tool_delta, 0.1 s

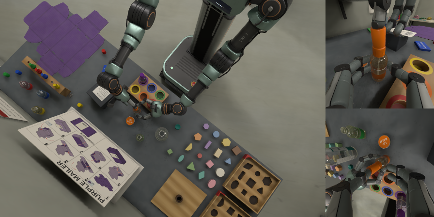R -160 1169 222, 31 92 -25, -73 40 56, 36, tips 0 -28 146, 12 25 146, -12 25 147. L -131 1246 208, -94 35 5, 6 1 100, 30, tips 0 22 144, 12 -26 147, -12 -25 147. Base. Camera 1303, 0 99 17, 100 0 0

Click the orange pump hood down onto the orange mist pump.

R495514520494499502484t500520496i500500500m500500500 L500500500500500500485t500472487i500527490m500526489 B500500500
